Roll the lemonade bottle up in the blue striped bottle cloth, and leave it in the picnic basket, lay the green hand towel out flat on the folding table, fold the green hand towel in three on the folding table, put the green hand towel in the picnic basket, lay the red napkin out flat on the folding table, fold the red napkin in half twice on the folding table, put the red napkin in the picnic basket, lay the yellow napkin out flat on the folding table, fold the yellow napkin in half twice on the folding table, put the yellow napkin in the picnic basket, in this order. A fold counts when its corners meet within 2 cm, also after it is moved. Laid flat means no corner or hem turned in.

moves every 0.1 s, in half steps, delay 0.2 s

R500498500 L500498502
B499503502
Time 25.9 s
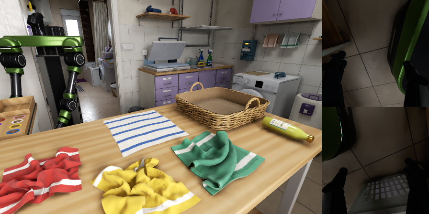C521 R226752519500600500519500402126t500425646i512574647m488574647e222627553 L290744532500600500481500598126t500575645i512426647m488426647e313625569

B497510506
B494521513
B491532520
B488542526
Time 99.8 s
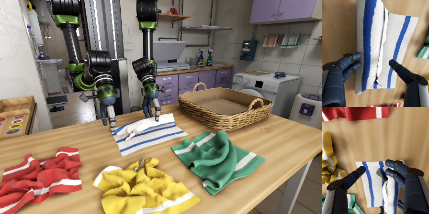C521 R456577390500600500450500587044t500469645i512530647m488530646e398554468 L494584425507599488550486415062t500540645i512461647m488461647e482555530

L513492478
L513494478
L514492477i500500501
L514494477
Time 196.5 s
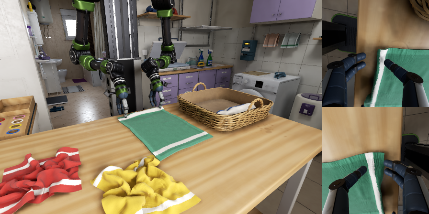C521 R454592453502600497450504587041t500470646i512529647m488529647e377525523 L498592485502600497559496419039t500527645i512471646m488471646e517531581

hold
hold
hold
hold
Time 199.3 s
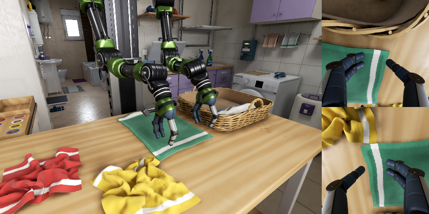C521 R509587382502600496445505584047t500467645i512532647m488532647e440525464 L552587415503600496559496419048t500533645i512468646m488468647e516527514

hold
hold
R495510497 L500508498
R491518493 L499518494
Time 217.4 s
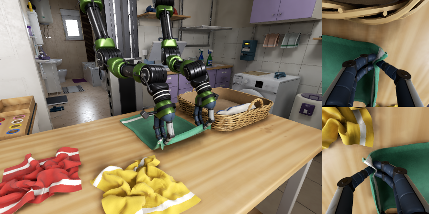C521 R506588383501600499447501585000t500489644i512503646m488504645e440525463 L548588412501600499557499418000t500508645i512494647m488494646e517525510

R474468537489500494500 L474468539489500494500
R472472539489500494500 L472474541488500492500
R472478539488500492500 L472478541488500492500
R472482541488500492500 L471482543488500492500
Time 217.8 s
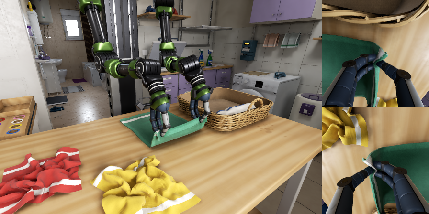C521 R503582388504600494447508584000t500489644i512503646m488504645e434529471 L545582417504600493557492418000t500508645i512494646m488494646e514529518

R472486541488500492500 L471486543488500492500
R471488543488500492500 L469488544488500492500
R471492543487500492500 L469492546487500492500
R471496543487500492500 L469496546487500492500
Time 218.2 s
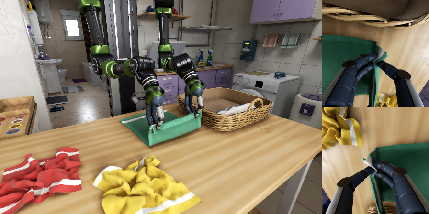C521 R499579394509599487447515584000t500489644i512503646m488503645e427533479 L540580423509599487556484419000t500508645i512494646m488494646e510532529

R471502543487500492500 L469502546487500492500
R471508543488500490500 L469508546488500490500
R471514543488500490500 L469514544488500490500
R470520541488500490500 L471520543488500490500
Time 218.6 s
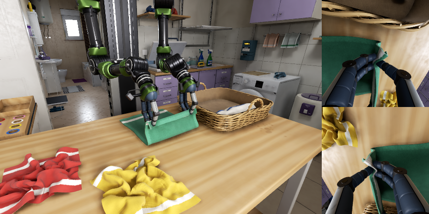C521 R494579401513597480448524582000t500489644i512503646m488503645e419535488 L536579430513597480556476420000t500508645i512494646m488494646e508535539

R472522539488500492500 L472524539487500492500
R476524536488500492500 L476526536489500494500
R479526532489500494500 L477528534489500494500
R481530530491500493500 L479528532491500495500
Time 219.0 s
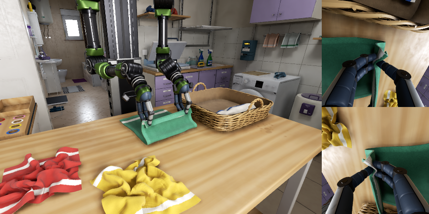C521 R490582407518595474450531581000t500489644i512503646m488503645e411536496 L531582436519595474554468422000t500508645i512494646m488494646e506536550

R482532527491500495500 L480530528491500495500
R484532525493500495500 L482532525493500495500
R485530521493500495500 L485530521493500495500
R487528518 L487530520495500495500
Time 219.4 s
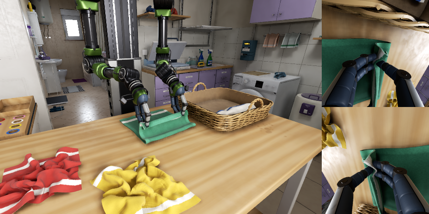C521 R487587411521593469451537579000t500489644i512503646m488503645e405535502 L528587441521593469553463424000t500508645i512494646m488494646e506536557

R490526516495500497500 L490528516495500497500
R490526516495500497500 L490526514
R492524513 L492524512496500499500
R493522509 L494522511
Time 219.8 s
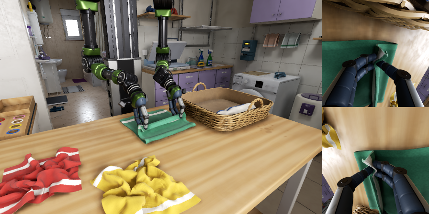C521 R485591414523592467452540578000t500489644i512503646m488503645e402535505 L526592443523591467552459425000t500508645i512494646m488494646e506535560

R497514507498500498500 L495514509498500498500
hold
L498502502
R498500502
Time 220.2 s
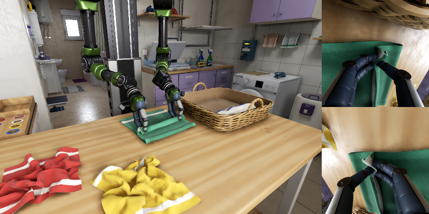C521 R484595415524591466452542577000t500489644i512503646m488503645e401535506 L525595445524591465552458426000t500508645i512494646m488494646e506535562

hold
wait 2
R498498502505500503500i500480488m500481489 L500500502505500503500t500471482i500522488m500521489
R498498502509500507500t500517491i500491494m500492495 L499498504509500505500t500482489i500511493m500511494
R496498503512500508500t500496499i500512500m500512501 L499498504512500508500t500506498i500490499m500490500
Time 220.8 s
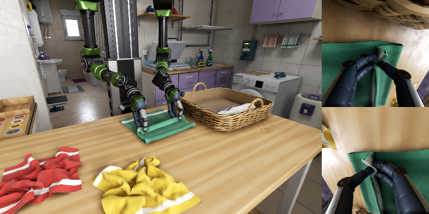C521 R484595415524591465452542577000t500489644i512503646m488503645e401535506 L525595445524591465552458426000t500508645i512494646m488494646e506535562

R497498505514500510500t500480501i500527501m500524502 L497498507514500510500t500523501i500477501m500476501
R495498507514500510500t500476502i500529502m500528502 L497498507514500510500t500526501i500473501m500473501
R495498509514500510500t500480501i500522501m500523501 L493498507514500510500t500521501m500479501
R494498511514500510500t500492500i500512500m500512500 L493498509514500510500t500509500m500487500
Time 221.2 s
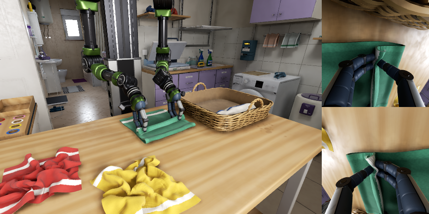C521 R484595415521593470451536579011t500484644i512512645m488512645e402535505 L525595445521593470553464424010t500514644i512487645m488487646e506535560

R494500511514500510500i500508500m500507500 L494500511514500510500t500502500i500491500m500491500
R494502511514500510500t500501500i500507500m500505500 L494502511514500510500m500492500
R494502511516500510500m500505500 L494502511514500510500
R492500512516500510500 L492502513516500510500i500497501m500496501
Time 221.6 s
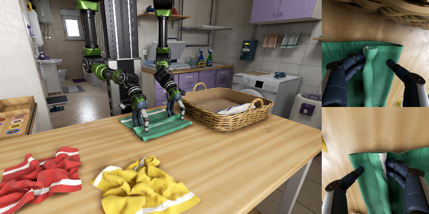C521 R483595417515596477449527582048t500466645i512531646m488531646e404535503 L524595446516596477555473421049t500534645i512468646m488468646e506535558

R490500514516500512500i500503501 L490500514516500510500
R488500516516500512500i500502501m500501501 L488500516516500510500m500498501
R489498518514500512500i500500501m500500501 L488500516514500512500i500500501m500499501
R487498518514500510500m500498501 L487500518514500512500m500500501
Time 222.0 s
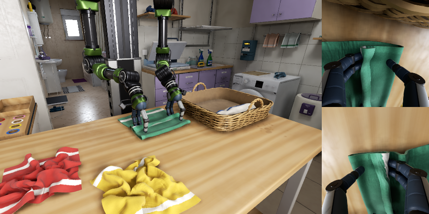C521 R482595418510598486448518583051t500467645i512535646m488535646e406535502 L523595448510598486556482419052t500534645i512465646m488465646e506536556

R487498518514500510500t500506499i500496499m500496499 L487498518514500512500t500498500i500501500
R487500520516500510500t500514497i500490498m500490498 L485498521516500510500t500490498i500508499m500508499
R487500520514500510500t500518495i500486497m500487497 L485498521513500508500t500482496i500514497m500514497
R485500521t500495501i500500501m500501501 L485500521509500507500t500483496i500514497m500514497
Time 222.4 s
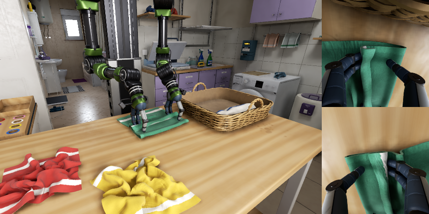C521 R480595421504600493447508584049t500468645i512535647m488534647e407536500 L521595451504600494557492418052t500533645i512465647m488464647e506536555

R486498523 L486500523t500491498i500509498
R484498523502500502500 L486500525502500502500t500514503i500492502m500493502
R484498525 L484500525t500517504m500490502
R482500525i500502500m500501500 L484498525
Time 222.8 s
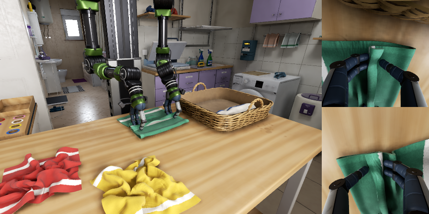C521 R478595424500600499447501585039t500473644i512529646m488529646e407536500 L519595454500600499557499418021t500516642i512479644m488478644e506536555

R484500525 L484498523
R487500518 L487500518
hold
hold
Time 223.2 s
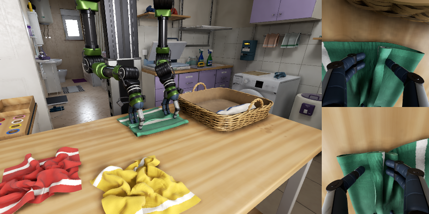C521 R475595428500600500447500585047t500467645i512532647m488532647e404535503 L516595458500600500557500418047t500532646i512469647m488469646e506535558

hold
hold
hold
hold
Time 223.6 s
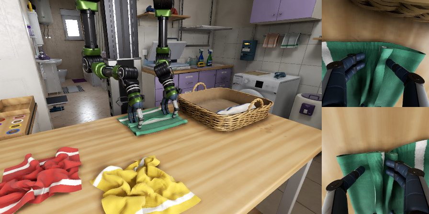C521 R474595429500600500447500585047t500467645i512532647m488532647e403535504 L515595459500600500557500418048t500533646i512468647m488468646e506535560

R495488507 L495488507
R492478512 L492478512
R490470516 L490470516
R489468518 L489468518
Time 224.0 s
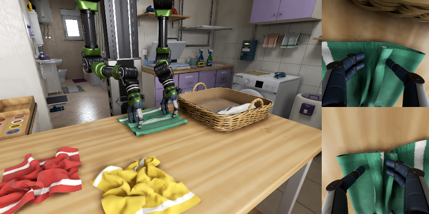C521 R474594429500600500447500585047t500467645i512532647m488532647e403535504 L515595459500600500557500418048t500533646i512468647m488468646e506535560

R489466518 L489468518
R489466518 L487468518
R489466518 L489466518
R489470518 L489468518
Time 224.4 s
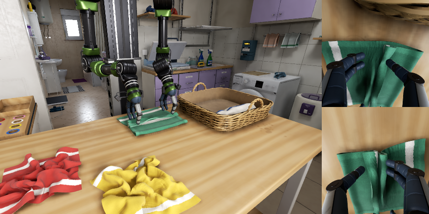C521 R473589432500600500447500585047t500467645i512532647m488532647e401535506 L514590462500600500557500418048t500533646i512468647m488468646e506535562

R492478513 L492476513
hold
R497494505
hold
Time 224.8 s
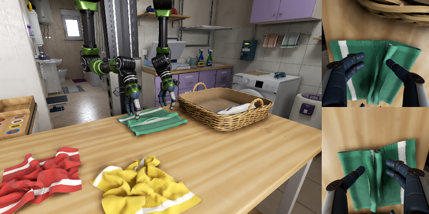C521 R471585434500600500447500585047t500467645i512532647m488532647e399534508 L512585464500600500557500418048t500533646i512468647m488468646e507535564

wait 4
L498500500
hold
hold
hold
R505500493505500503500t500504500i500496500m500495500 L506498489505502503500t500495500i500505500m500504500
R510498486511500506500t500508500i500492500m500493500 L514498477512502508500t500489500i500511500m500511500
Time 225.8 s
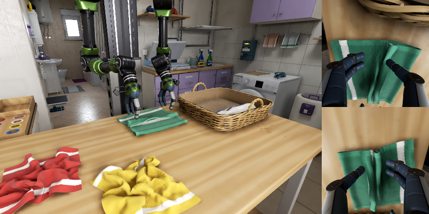C521 R471585434500600500447500585047t500467645i512532647m488532647e399534508 L512585464500600500557500418048t500533646i512468647m488468646e507535564

R515498479516500510500t500508499i500494499m500494499 L521498468516504512500t500492498i500506499m500506499
R516500477518500511500t500502500i500497500m500497500 L524500464518504511500t500497500i500503500m500502500
R516500477518500511500t500504500i500495500m500495500 L523502466518504511500t500498500i500502500m500501500
R515500479518500511500 L521500468518504511500t500487496i500511497m500510498
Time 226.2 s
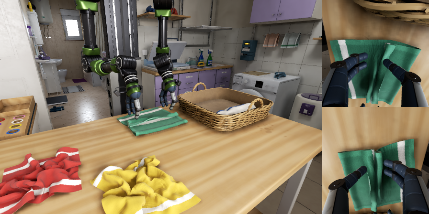C521 R472585433497600504447495585036t500473645i512526647m488526647e402535505 L513585461497600504557505418033t500525645i512476647m488475646e506535559

R513498482518500511500t500502500i500498500m500499500 L520500472518504511500t500498500i500503500m500502500
R514498486518500511500t500512496i500491497m500490497 L518498475518504511500t500495499i500505499m500504499
R512500486518500511500t500501500i500498500m500498500 L516500477518502511500t500505502i500497501m500499501
R512502484518500511500t500507498i500494499m500493499 L515502479516502512500i500498501
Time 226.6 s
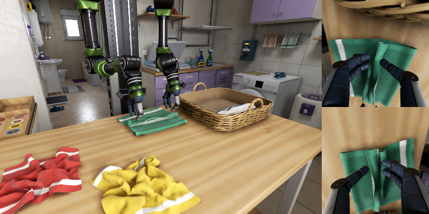C521 R474585429491599515448483584029t500477645i512523647m488522647e410536497 L517586456491598515554517418019t500517643i512482645m488480645e506536548

R512506484518500511500t500496502i500502501m500503501 L513506480516502512500
R512512486516500512500i500502501 L513512482516500512500
R510516488516500510500 L512518484516500510500
R508522488516500510500 L510522486516500510500
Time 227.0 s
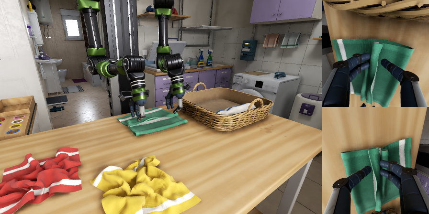C521 R476586427485596524449471581018t500482644i512518646m488517646e417535490 L519586452485596524551529419025t500522645i512480646m488479646e508535539

R508526488516500510500 L510526488516500510500
R509526490516500510500t500499500 L509526490514500510500
R505520495 L505520495
R502510498 L504510497505500503500
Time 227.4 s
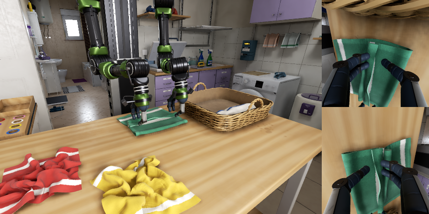C521 R478589425479592533451461578024t500479645i512520647m488521646e422534484 L521589450480592533549539422026t500522645i512479647m488479646e510533531

hold
hold
L498498502500500500500
hold
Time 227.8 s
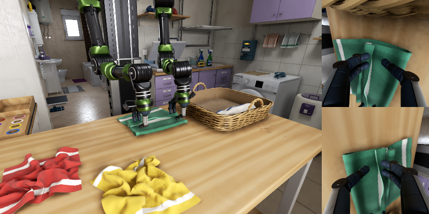C521 R479591424477590537452456576025t500478645i512520647m488521646e425533481 L522592449477590537548544424026t500522645i512479647m488479646e511532527

hold
R500502502 L500502502
R500504502 L500504502
R498506502 L498506502
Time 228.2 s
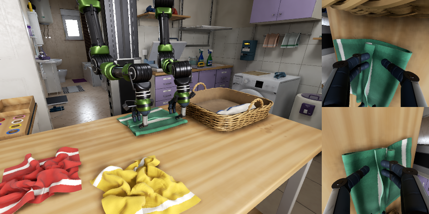C521 R478591424477590537452456576025t500478645i512520647m488521646e425533481 L522592449477590537548544424026t500522645i512479647m488479646e511532527

R498508502 L498508502
R498508502 L498508502
R500508502 L500508502
R500508502 L500508502
